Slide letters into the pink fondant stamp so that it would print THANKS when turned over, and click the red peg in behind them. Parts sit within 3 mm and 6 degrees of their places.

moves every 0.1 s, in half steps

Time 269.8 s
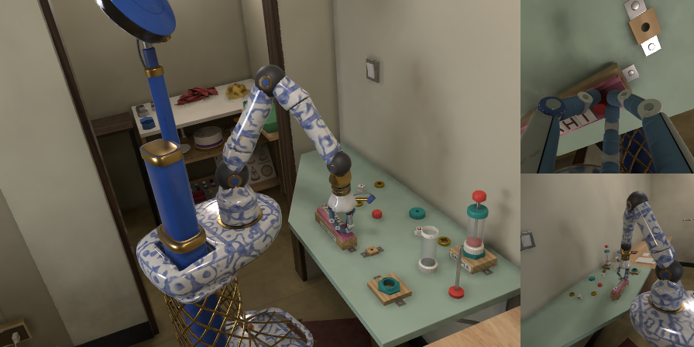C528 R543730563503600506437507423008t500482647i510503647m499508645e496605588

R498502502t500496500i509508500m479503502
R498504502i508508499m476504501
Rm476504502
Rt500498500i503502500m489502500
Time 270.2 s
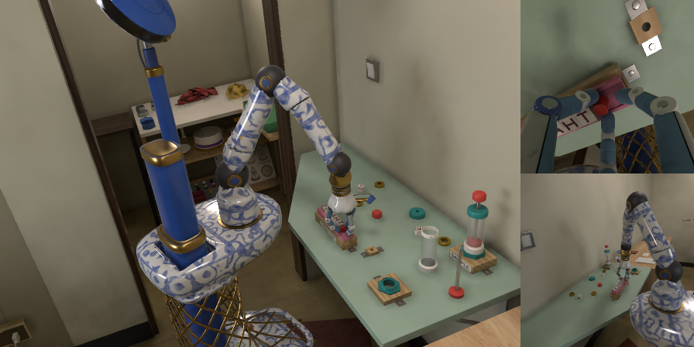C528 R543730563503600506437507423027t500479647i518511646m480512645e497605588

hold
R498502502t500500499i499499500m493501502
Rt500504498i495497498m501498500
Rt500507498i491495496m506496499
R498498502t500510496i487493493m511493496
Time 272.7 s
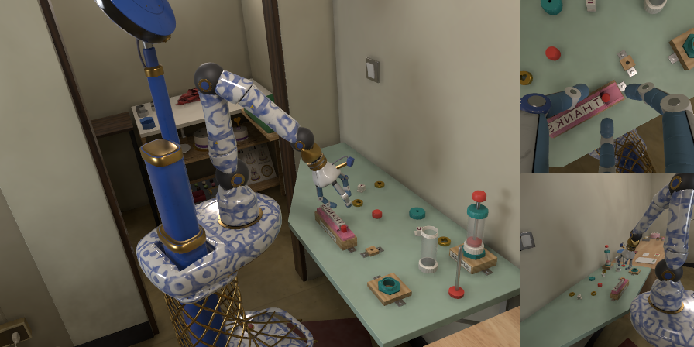C528 R543703563544590497444525421050t500467647i528516647m471516647e453595576

hold
hold
hold
hold
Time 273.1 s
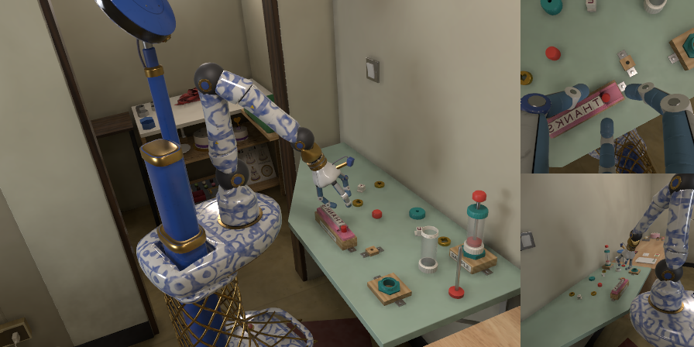C528 R543703563544590497444525421050t500467647i528516647m471516647e453595576

done
